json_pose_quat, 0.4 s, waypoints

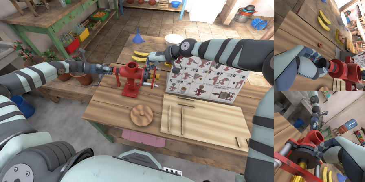R 543 50 220, 5 25 -97, 16 95 25, 0, tips 13 47 100, 21 39 103, 4 37 101, -8 34 51. L 537 268 171, 1 -100 0, -70 -1 72, 21, tips 13 -24 104, 17 -60 105, 2 -56 106, -11 -52 102. Base. Camera 122 19 609, 56 13 -82, 23 -97 0
{"right": {"position": [0.543, 0.050, 0.220], "rotation": [0.014, 0.085, 0.988, 0.128], "gripper": 0.000, "thumb": [0.013, 0.047, 0.100], "index": [0.021, 0.039, 0.103], "middle": [0.004, 0.037, 0.101], "ring": [-0.008, 0.034, 0.051]}, "left": {"position": [0.537, 0.268, 0.171], "rotation": [0.653, 0.657, -0.263, 0.270], "gripper": 0.021, "thumb": [0.013, -0.024, 0.104], "index": [0.017, -0.060, 0.105], "middle": [0.002, -0.056, 0.106], "ring": [-0.011, -0.052, 0.102]}, "base": [0.000, 0.000, 0.000]}

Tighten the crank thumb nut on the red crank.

{"right": {"position": [0.543, 0.049, 0.213], "rotation": [0.011, 0.085, 0.988, 0.125], "thumb": [0.010, 0.041, 0.103], "index": [0.024, 0.043, 0.104], "middle": [0.003, 0.041, 0.103], "ring": [-0.008, 0.034, 0.052]}, "left": {"position": [0.538, 0.267, 0.171], "rotation": [0.650, 0.655, -0.269, 0.275], "gripper": 0.007, "thumb": [0.015, -0.050, 0.093], "index": [0.017, -0.043, 0.100], "middle": [0.003, -0.045, 0.102], "ring": [-0.011, -0.053, 0.102]}, "base": [0.000, 0.000, 0.001]}
